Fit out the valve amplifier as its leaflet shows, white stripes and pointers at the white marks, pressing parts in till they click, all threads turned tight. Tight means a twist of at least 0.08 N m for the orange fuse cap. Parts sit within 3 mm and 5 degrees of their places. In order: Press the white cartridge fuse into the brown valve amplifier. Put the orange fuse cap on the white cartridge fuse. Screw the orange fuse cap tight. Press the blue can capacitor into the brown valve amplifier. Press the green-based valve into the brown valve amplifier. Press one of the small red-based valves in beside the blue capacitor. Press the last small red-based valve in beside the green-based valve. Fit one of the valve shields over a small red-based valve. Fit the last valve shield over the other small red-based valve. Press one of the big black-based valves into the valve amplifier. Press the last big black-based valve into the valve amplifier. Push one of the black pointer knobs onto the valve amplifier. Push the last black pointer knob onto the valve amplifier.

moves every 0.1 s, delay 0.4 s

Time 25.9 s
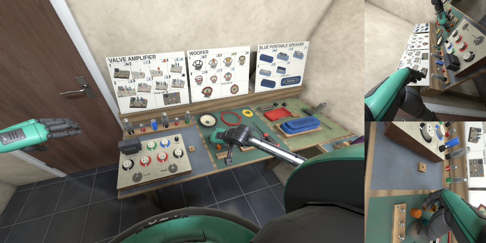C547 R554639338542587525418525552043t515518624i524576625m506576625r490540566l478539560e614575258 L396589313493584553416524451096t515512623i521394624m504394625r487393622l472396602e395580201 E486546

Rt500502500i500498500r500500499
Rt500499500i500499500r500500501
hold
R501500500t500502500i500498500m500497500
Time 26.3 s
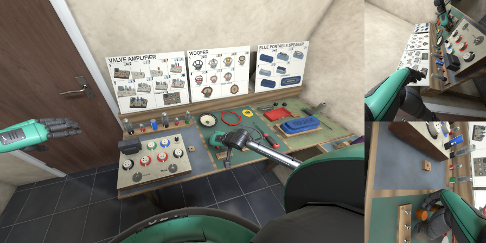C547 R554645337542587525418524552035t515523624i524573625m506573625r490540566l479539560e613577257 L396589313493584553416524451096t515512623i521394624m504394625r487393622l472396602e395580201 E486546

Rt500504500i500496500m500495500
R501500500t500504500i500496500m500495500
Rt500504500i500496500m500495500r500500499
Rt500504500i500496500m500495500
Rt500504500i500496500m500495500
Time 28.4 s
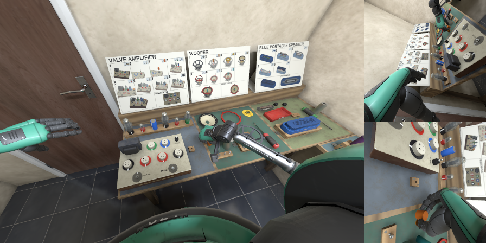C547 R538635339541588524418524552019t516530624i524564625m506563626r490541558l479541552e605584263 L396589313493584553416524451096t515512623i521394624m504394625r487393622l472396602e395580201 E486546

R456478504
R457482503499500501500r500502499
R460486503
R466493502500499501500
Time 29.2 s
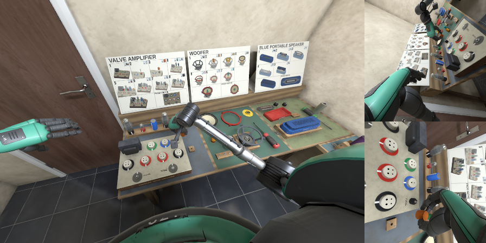C547 R502619342539589523417523551018t515530624i523564625m506562626r490543556l478542551e575594281 L396589313493584553416524451096t515512623i521394624m504394625r487393622l472396602e395580201 E486546

hold
R501500500
hold
R500500500
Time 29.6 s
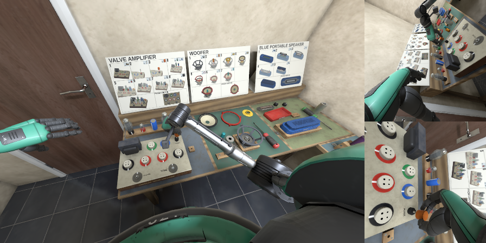C547 R496621343539589523417523551018t515530624i523564625m506562626r490543556l478542551e569595283 L396589313493584553416524451096t515512623i521394624m504394625r487393622l472396602e395580201 E486546

R500503500501500503500
R500505500501501506500
R501507500500501505500
R500508500
R500508500
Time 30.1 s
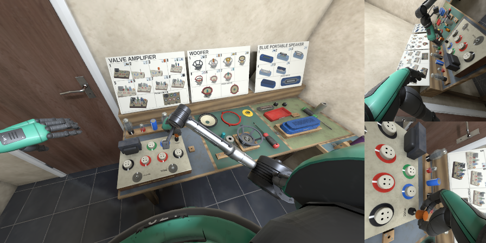C547 R497622343538590523417522551018t515530624i523564625m506562626r490543556l478542551e569595282 L396589313493584553416524451096t515512623i521394624m504394625r487393622l472396602e395580201 E486546

R500506499
R500505500
R500504500
hold
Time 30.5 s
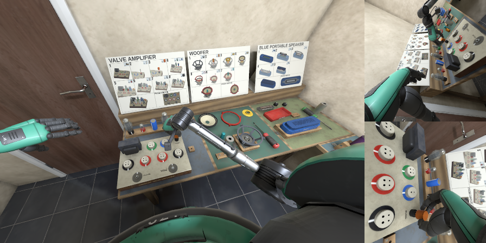C547 R496625343533592523416517552018t515530624i523564625m506562626r490543556l478542551e571596280 L396589313493584553416524451096t515512623i521394624m504394625r487393622l472396602e395580201 E486546

hold
R500500500
hold
Rt500507498i500497499m500495497
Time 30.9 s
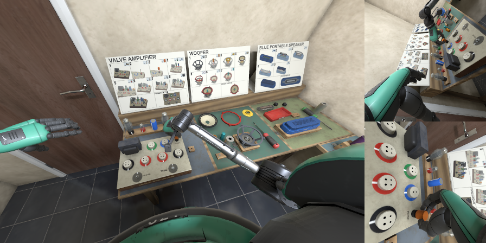C547 R496627343533591523416517552018t515530624i523564625m506562626r490543556l478542551e571596279 L396589313493584553416524451096t515512623i521394624m504394625r487393622l472396602e395580201 E486546

Rt500502500i500499500m500498500
Rt500499500i500501500m500501500
Rt500499500i500502500m500502500
Rt500499500i500502500m500502500
Rt500498500i500503500m500503500
Rt500494500i500506500m500507500r500499501l500499501
Rt499493500i500506500m500508500r500499502
Rr500498506l500499504
Rr500499504l500499503
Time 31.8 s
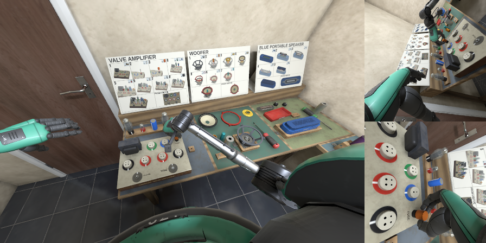C547 R496627343533591523416517552023t516527624i524566625m506565626r490543556l478542551e571596279 L396589313493584553416524451096t515512623i521394624m504394625r487393622l472396602e395580201 E486546

R500500500500500501500r500497504l501499506
R501499500498500504500r500498504
R501499500495500507500l501499504
R502499501492499510500l500500502
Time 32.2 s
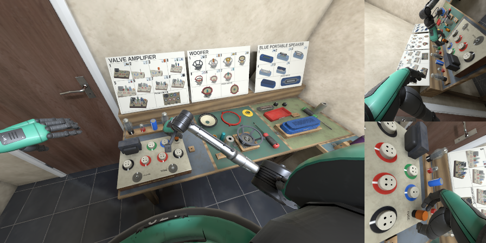C547 R496627343533591523416517552037t515521624i524573625m506573626r490541560l478540553e571596279 L396589313493584553416524451096t515512623i521394624m504394625r487393622l472396602e395580201 E486546

R502500502491499512500r500501501l500500501
R503499502490500514500r500501501
R503499502490500514500r500501501
R502499502491500512500
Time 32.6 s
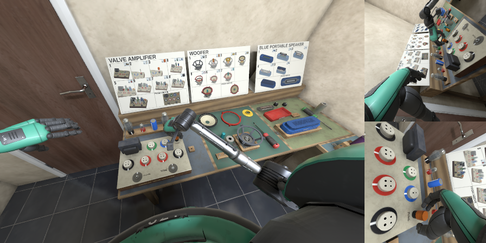C547 R496627343527595519415514551037t515520624i524573625m506573626r490539564l479539559e572596278 L396589313493584553416524451096t515512623i521394624m504394625r487393622l472396602e395580201 E486546

R501500501493500510500
R501499501496500506500
hold
R500500500
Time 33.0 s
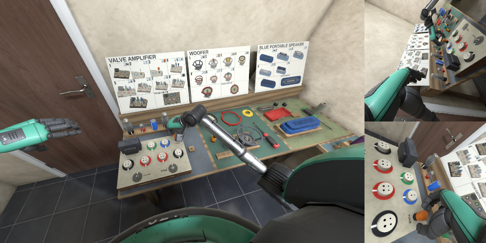C547 R496627343508600506413504549038t515520624i524573625m506573626r490540566l479539559e575596277 L396589313493584553416524451096t515512623i521394624m504394625r487393622l472396602e395580201 E486546

hold
hold
hold
R501500500499498500500t500501500
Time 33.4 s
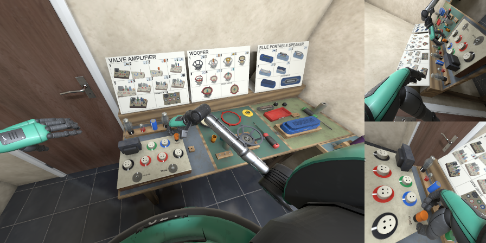C547 R496627343501600501413500549038t515520624i524573625m506573626r490540566l479539559e576596276 L396589313493584553416524451096t515512623i521394624m504394625r487393622l472396602e395580201 E486546

R501500500499495500500
R502499501500486500500
R501499500500476500500
R501500500500465500500
R500500501500458500500e490486527
R500500501499454501500
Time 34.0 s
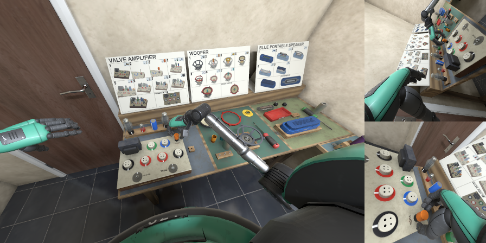C547 R497627343501600500411501545037t515521624i524573625m506573626r490540566l479539559e576596277 L396589313493584553416524451096t515512623i521394624m504394625r487393622l472396602e395580201 E486546

R499499501499453501500
R500499501500453500500
R500499500500453500500
R500499500500453500500
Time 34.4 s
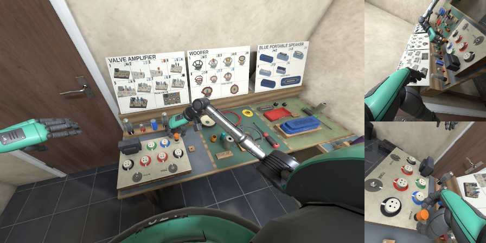C547 R497627343501600500400501495037t515521624i524573625m506573626r490540566l479539559e576591285 L396589313493584553416524451096t515512623i521394624m504394625r487393622l472396602e395580201 E486546

R500499501500454500500
R500499501500459500500
R500500500500466499500e476478516
R500500500500480499500
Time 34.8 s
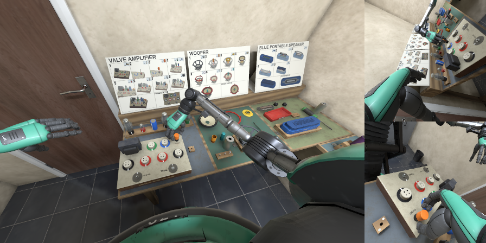C547 R497627343500600500425500434037t515521624i524573625m506573626r490540566l479539559e566583298 L396589313493584553416524451096t515512623i521394624m504394625r487393622l472396602e395580201 E486546

hold
R500500499500499500500
hold
R500500500t500503500i500498500m501496499
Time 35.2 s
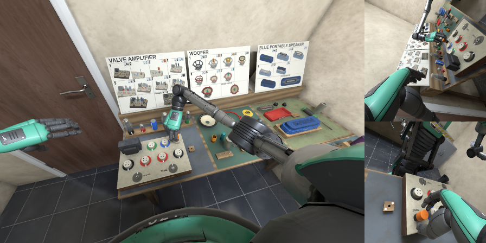C547 R497627344501600500470500405037t515521624i524573625m506573626r490540566l479539559e554574306 L396589313493584553416524451096t515512623i521394624m504394625r487393622l472396602e395580201 E486546

Rt500505500i500496500m501494499
Ri500496500m500495500
Rt500504500i500496500m500496500
Rt500504500i500496500m500496500
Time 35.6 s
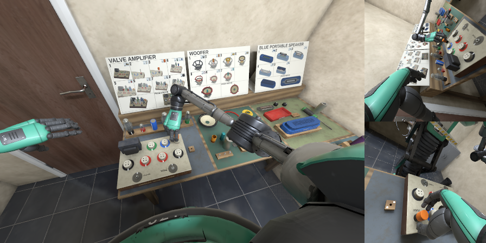C547 R497627344501600500473500404036t515521624i524573625m506573626r490540566l479539559e552573307 L396589313493584553416524451096t515512623i521394624m504394625r487393622l472396602e395580201 E486546

Rt500504500i500496500m500495500
Rt500504500i500496500m500498500
Rt500504500i500496500m500501500
Rt499500500i500501500m500499500
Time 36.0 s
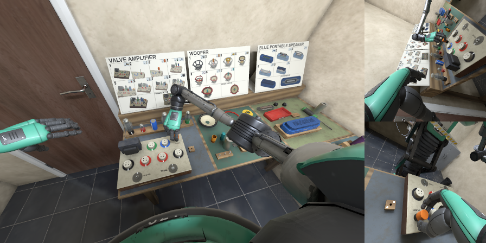C547 R497627344501600500473500404025t515527624i524568625m506566625r490540566l479539559e552573307 L396589313493584553416524451096t515512623i521394624m504394625r487393622l472396602e395580201 E486546

Rt500504499i499499500m500496499
Rt501508498i499497499m500494498r500500497l500500497
Rt501506498m500496498l501500497
R500500500500502500500t500507498m500495498r500500497
R500500500500514500500i500497499r500500497l501501498
R501500501500528500500l500500498
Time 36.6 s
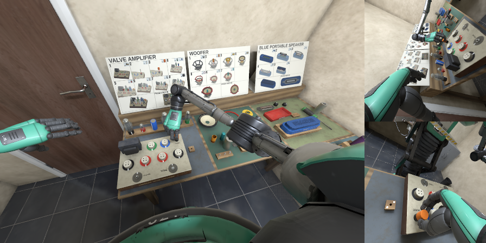C547 R497627344501600500472500404020t515530625i523565626m507565626r490540566l479539559e552573307 L396589313493584553416524451096t515512623i521394624m504394625r487393622l472396602e395580201 E486546

R501500500500542500500t501508498r500500497l500500498
R501500500500552500500i499496499r500500497l500500498
R501500500500557500500t501509498m499494498l500501498
R501500499500558501500t501510497i499495499r500501498l500501498e544520468
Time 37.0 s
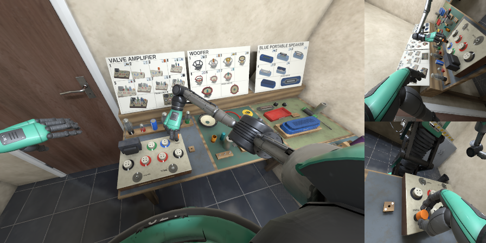C547 R497627344501600500460500408019t515530624i524564625m507564625r490540561l479540556e554574306 L396589313493584553416524451096t515512623i521394624m504394625r487393622l472396602e395580201 E486546

R501500499501558501500l500501498
R501500499500558500500m500494498r500501498
R500500499500558500500e518517466
R500500499500557500500
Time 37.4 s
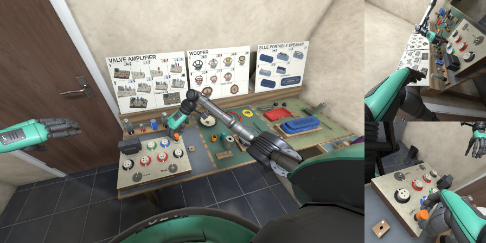C547 R497627344502600499409501458018t515531624i524564625m506564625r490540558l479540553e569583297 L396589313493584553416524451096t515512623i521394624m504394625r487393622l472396602e395580201 E486546

R500500499501557500500r499502499l500501499e491523468
R500500500501558500500
R500500500501559499500
R500500500500559499500
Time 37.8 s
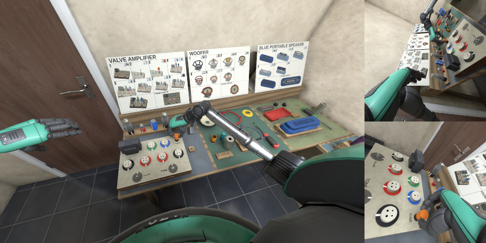C547 R497628343501600499408501538018t515531624i524564625m506564625r490541556l478541551e581590284 L396589313493584553416524451096t515512623i521394624m504394625r487393622l472396602e395580201 E486546

R500501500500558499500e453511492
R500501501500557499500e461500511
R501500501500551498500e463496516
R501500501500542498500
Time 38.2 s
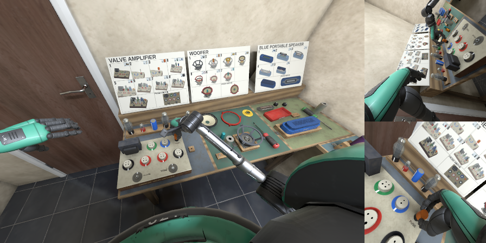C547 R497627343500600499464501593018t515531624i524564625m506564625r490543556l478542550e574599272 L396589313493584553416524451096t515512623i521394624m504394625r487393622l472396602e395580202 E486546

R501499501500526499500
hold
hold
hold
